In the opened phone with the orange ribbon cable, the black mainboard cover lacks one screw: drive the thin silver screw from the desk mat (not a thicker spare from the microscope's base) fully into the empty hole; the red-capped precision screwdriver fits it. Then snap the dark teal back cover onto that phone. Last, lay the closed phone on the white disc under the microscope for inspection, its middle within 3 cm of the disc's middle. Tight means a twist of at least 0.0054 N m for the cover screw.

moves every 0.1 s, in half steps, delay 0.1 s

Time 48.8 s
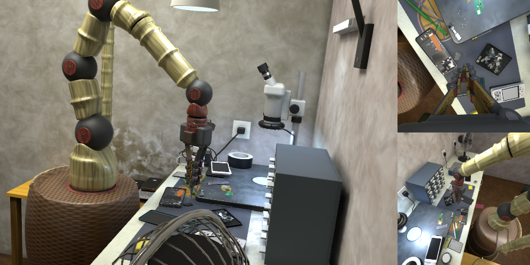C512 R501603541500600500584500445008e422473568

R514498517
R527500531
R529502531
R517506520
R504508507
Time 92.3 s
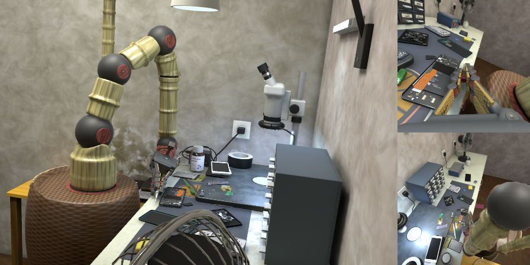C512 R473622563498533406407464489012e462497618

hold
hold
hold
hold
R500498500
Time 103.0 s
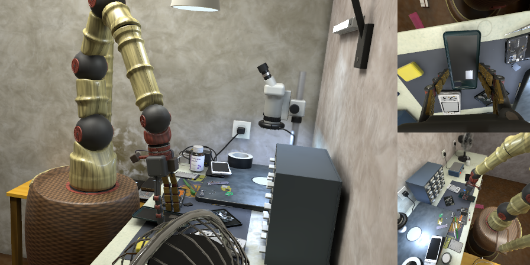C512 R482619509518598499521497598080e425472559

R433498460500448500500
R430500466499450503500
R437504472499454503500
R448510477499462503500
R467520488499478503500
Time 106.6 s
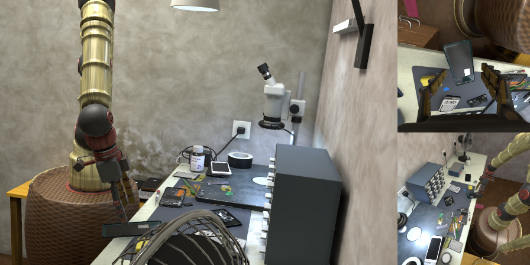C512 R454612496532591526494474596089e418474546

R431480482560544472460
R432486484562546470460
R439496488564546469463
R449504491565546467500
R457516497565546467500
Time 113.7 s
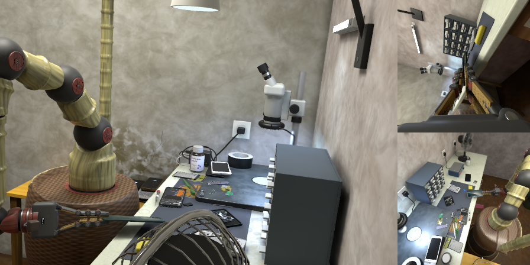C512 R442621494597499523505598482003e379519487

R501530502528500508500
R499524503512500505500
R499516503
R501512502501500502500
hold
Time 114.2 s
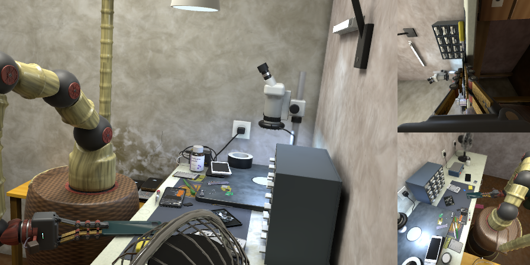C512 R441628494597498523502600500003e377526484

R501502502
hold
hold
R501498502500500500500
hold
hold
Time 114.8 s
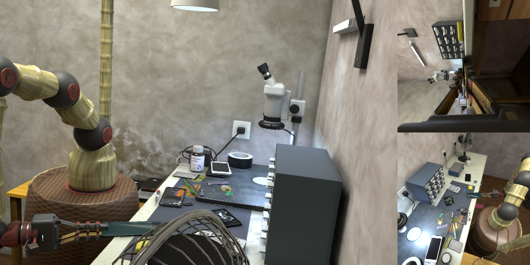C512 R441628494597497522503600501003e377527483

R501498502499500503500
R501498502500500500500
hold
hold
hold
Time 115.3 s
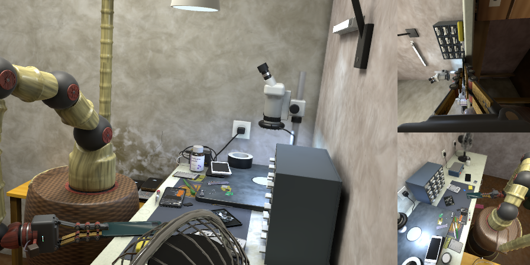C512 R441628494597496523504600501003e377527483

R501498502499500503524
hold
hold
R501498502500500500500
hold
hold
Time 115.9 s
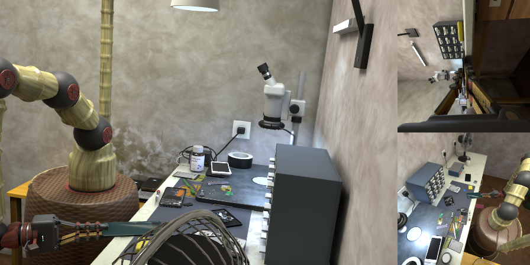C512 R442629494597496522504600501009e376527483

hold
hold
hold
hold
hold
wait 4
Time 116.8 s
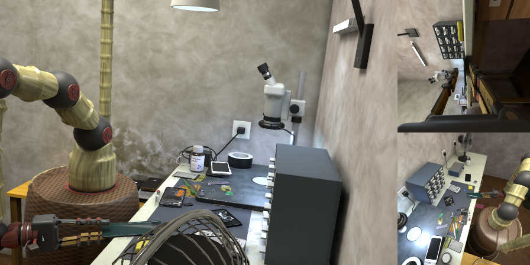C512 R442628494597497522503600501030e377527483

hold
R480498496500500506500
R462498491498498507500
R453496490
R462494493498500501500
R475490495487500500500
R487484498470500497500
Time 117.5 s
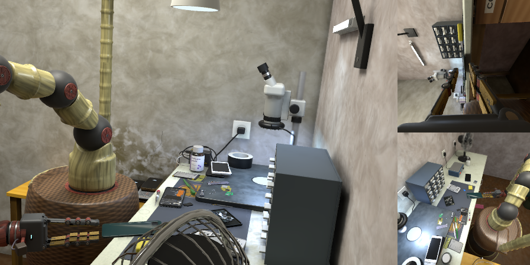C512 R433628492597500523500600500030e371524487

R496472499436498495500
R498456501405494492500
R498444501387490496500
R498440501385486501500
R498444501384480505500
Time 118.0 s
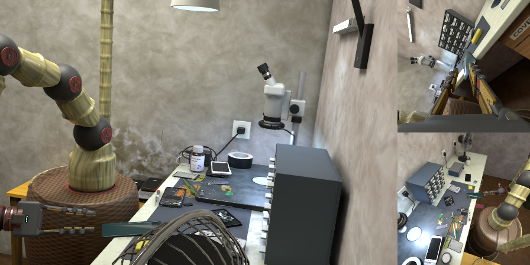C512 R432619492596513523505577436030e377506499

R501450502383472510540
R507462502385464515540
R513470502388456519540
R521476506392446522540
R528478508395440525540
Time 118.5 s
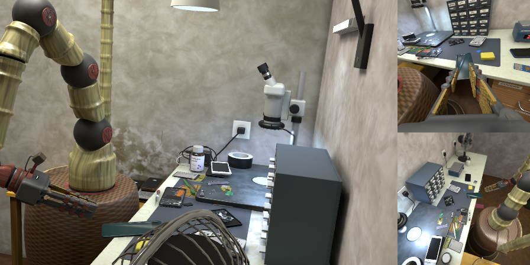C512 R433609492586547521528492404032e395483524

R535478510400432528540
R539478511406424528540
R541482510415416529540
R541486510422410531534
R539488511431404533500
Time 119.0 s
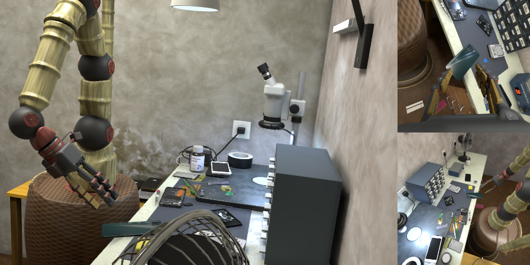C512 R443605495557581515580448471073e413471555

R535490512437400533500
R533496512447396532500
R533500511455394529500
R534506508465392528500
R534510508472392526500
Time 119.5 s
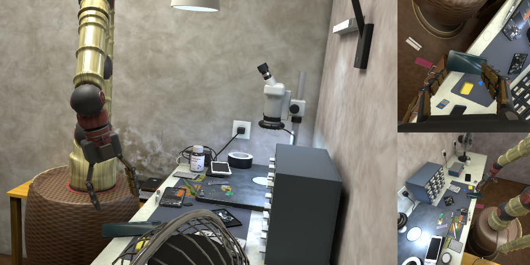C512 R452605497521598506572481567094e415469568

R534514508479390521500e516498478
R532516509486392517500e519500473
R530518509492402513500e522502470
R528520508496418508500e521506474
R519512507499452503500e514504483
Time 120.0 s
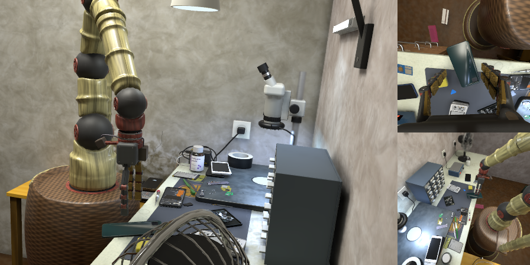C512 R461609499501600500491500600094e420470562

R506504505500482500500e504502492
hold
hold
hold
hold
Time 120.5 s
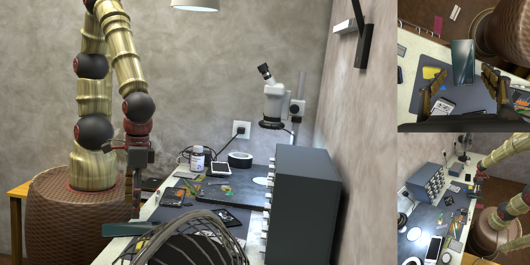C512 R462611499500600500477500597094e421470562

hold
R497498499
hold
hold
hold
R512502532500482500494
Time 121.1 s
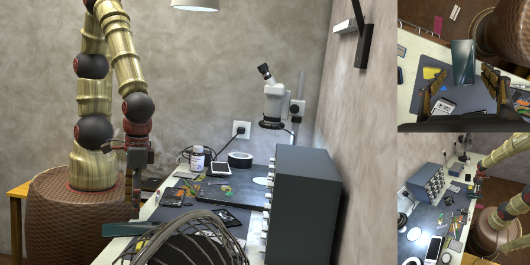C512 R462611499500600500477500597094e421470561

R528506560500464500500
R537510576500448500500
R539510576499440498500
R539512576501432497500
R539510576501428497500
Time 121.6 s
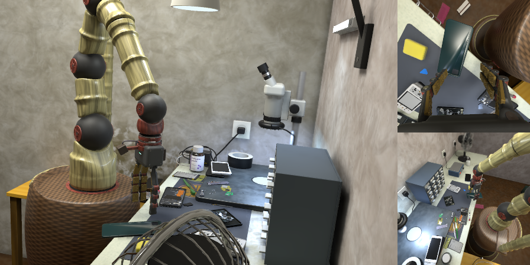C512 R471614516499600499438500579088e419470566

R538510574502426499500
R538510574502426499500
R538510574504428499500
R537510576503434497500
R537510576503442497500
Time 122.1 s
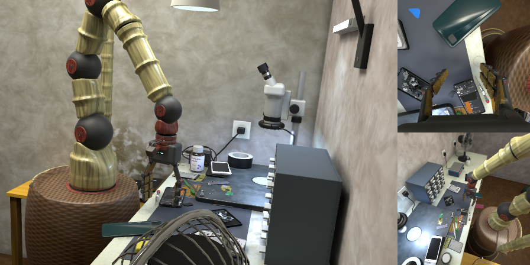C512 R481617534499600499404499529088e420470568

R535510571501454497500
R523506545502472499500
hold
hold
hold
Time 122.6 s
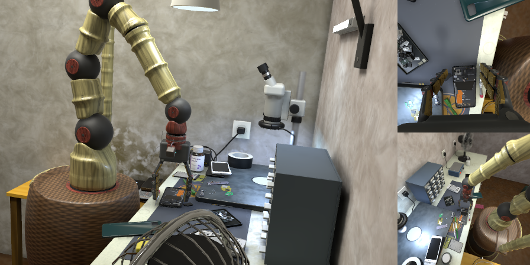C512 R486619544499600500400499507088e422471568

hold
R498512501502500499497
R497524503
R494528502
R496518501499500498497
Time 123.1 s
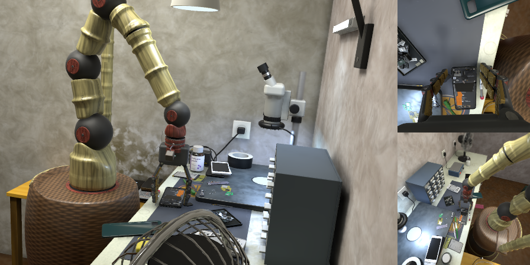C512 R485623544499600501400499507088e426472566

R497508499
hold
R497498499
hold
R498498501
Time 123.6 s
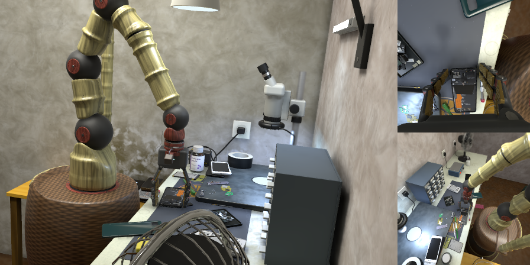C512 R485624544500600500400500507085e426472566

hold
hold
hold
hold
R497498499500500500483
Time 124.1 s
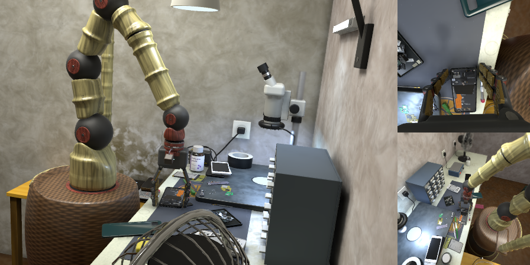C512 R485624544500600500400500507085e426472566

hold
R499496498
hold
hold
hold
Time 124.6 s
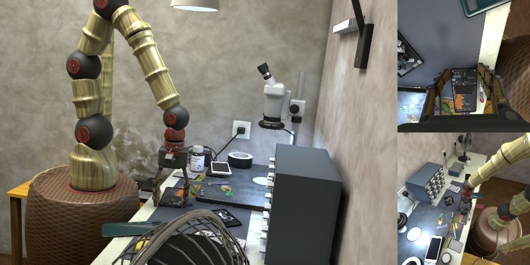C512 R485624544500600500400500507072e426472566

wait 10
R497500499
hold
hold
R497496499
R496494495
R493492479
